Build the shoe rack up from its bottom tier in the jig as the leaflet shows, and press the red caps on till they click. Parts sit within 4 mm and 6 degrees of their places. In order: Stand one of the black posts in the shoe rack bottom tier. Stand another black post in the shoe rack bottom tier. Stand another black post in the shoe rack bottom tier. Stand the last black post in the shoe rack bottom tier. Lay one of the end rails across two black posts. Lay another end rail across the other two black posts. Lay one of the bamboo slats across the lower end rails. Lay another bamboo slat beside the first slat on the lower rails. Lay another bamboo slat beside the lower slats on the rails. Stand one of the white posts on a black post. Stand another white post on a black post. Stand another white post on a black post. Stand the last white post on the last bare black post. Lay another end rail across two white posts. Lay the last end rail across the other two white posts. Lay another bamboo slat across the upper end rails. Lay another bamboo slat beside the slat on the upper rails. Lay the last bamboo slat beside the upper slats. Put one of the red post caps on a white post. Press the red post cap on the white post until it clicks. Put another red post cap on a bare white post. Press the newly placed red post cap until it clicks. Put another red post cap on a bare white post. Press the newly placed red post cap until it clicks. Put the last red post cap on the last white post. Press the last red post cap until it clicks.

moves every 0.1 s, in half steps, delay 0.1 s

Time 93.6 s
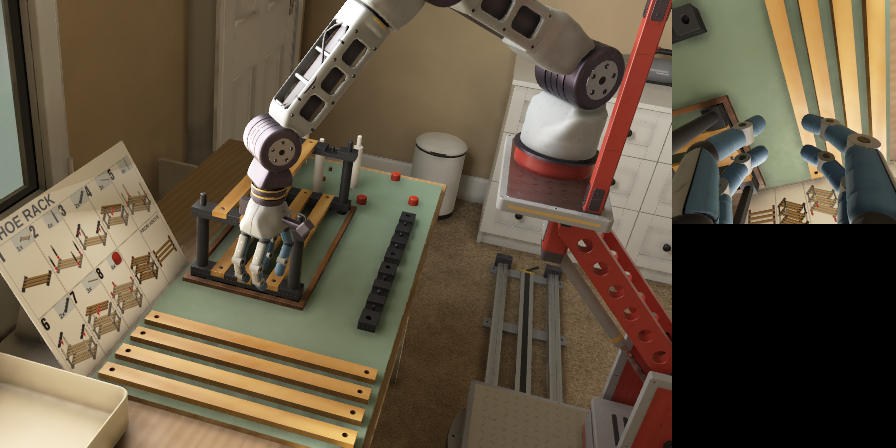C529 R485675511499600500455500411037t518474647i518526647m482526646r482474646e542543540

R502586470498474501500
R502576484500484500500
R501556494500492500500
R501534497498496501500
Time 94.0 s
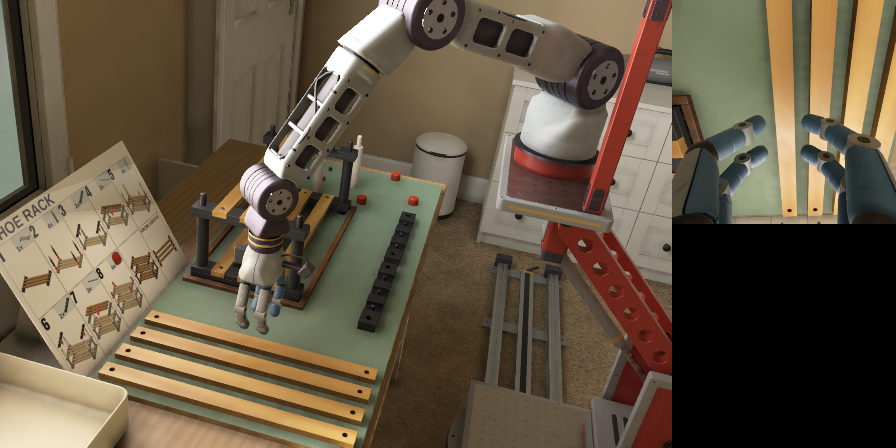C529 R485693504499600500473500404037t518474647i518526647m482526646r482474646e539559534

R500516500
R500506500500500500500
hold
hold
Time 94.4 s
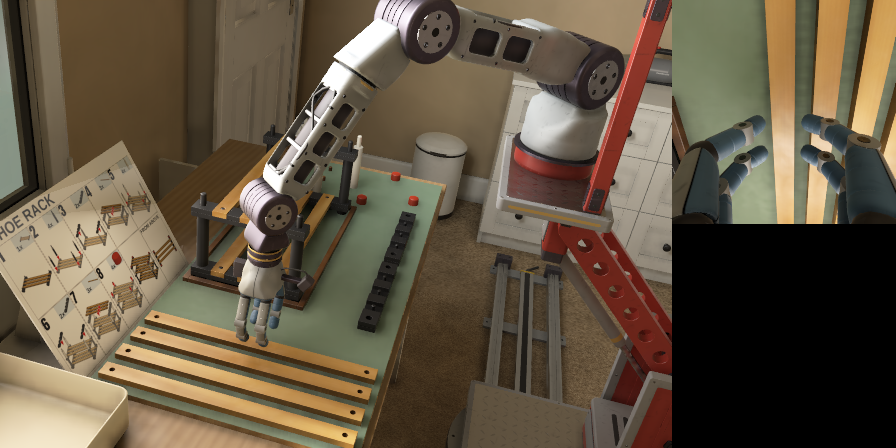C529 R485697504499600500475500403037t518474647i518526647m482526646r482474646e538563534

R501508502
R503516501
R503530501
R500536500t500502500i500498500m500499500r500501500
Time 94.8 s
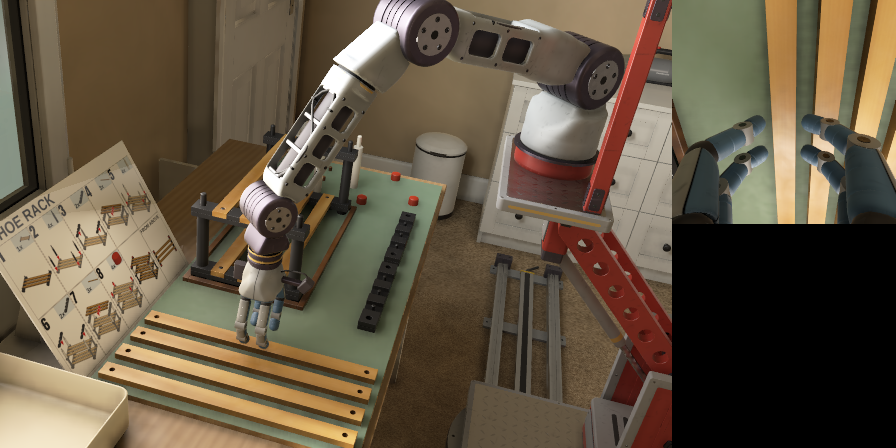C529 R486699504499600500475500403037t518474647i518526647m482526646r482474646e538564534

R500532500t500505500i500495500m500495500r500505500
R500522500t500505500
R500510500t500505500i500495500m500495500r500505500
Rt500501500i500495500m500495500r500505500
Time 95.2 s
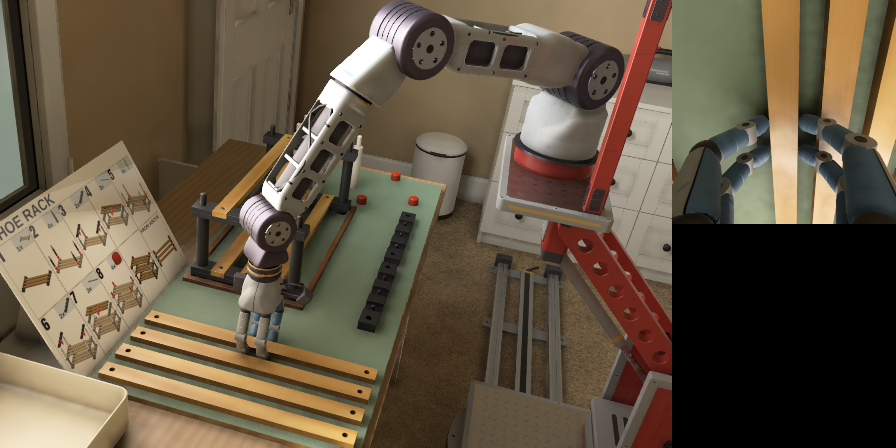C529 R486706504499600500475500403029t518478647i518523647m482523646r482477646e537569533

Rt500504499i500494499m500495499r500505499
Rt500511496i500484495m500485495r500515495
Rt500518493i500475490m500476490r500524490
Rt500518492i500474488m500474488r500525488
Rt500517493r500524489
hold
Rm500475489
R500498500i500475489
